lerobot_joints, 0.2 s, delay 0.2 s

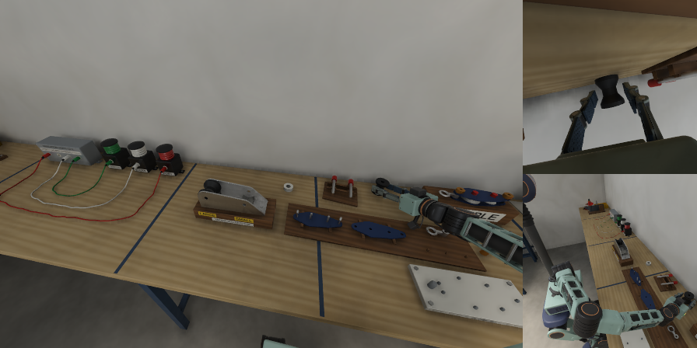R joints 76 80 63 87 19 18 76, 700 -239 39, 84 38 -38, -41 91 0, 59. Torso joints 269. Base. Camera 4 152 616, 76 15 -64, 20 -98 0
{"j1.pos": 76.4, "j2.pos": 79.9, "j3.pos": 63.1, "j4.pos": 86.9, "j5.pos": 19.4, "j6.pos": 17.6, "j7.pos": 75.8, "grip.pos": 43, "t1.pos": 268.7, "forward.pos": 0.0, "left.pos": 0.0, "turn_left.pos": 0.0}

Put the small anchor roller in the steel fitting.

{"j1.pos": 75.2, "j2.pos": 80.6, "j3.pos": 63.0, "j4.pos": 85.7, "j5.pos": 19.5, "j6.pos": 17.2, "j7.pos": 75.7, "grip.pos": 43, "t1.pos": 268.7, "forward.pos": 0.1, "left.pos": 0.0, "turn_left.pos": 0.0}
